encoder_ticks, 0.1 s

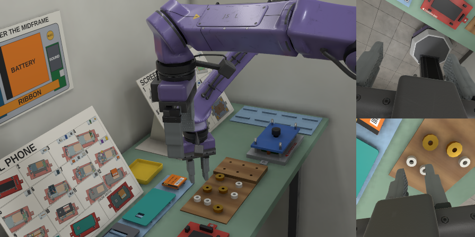R joints 117 -14 12 73 7 -51 100, 567 -77 81, 0 0 -100, -90 -44 0, 29. L joints 152 36 33 89 -13 -102 57, 517 277 394, 0 0 -100, 0 -100 0, 94. Torso joints 796. Base. Camera 328 1031 803, 22 -88 -43, -97 -21 -7
3376,1890,2184,2873,2123,1468,3183,29,3778,2457,2424,3061,1905,893,2699,94,796,0,0,2048

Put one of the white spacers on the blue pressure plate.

3315,1881,2179,2822,2103,1485,3189,29,3779,2459,2424,3064,1904,894,2700,94,797,0,0,2048
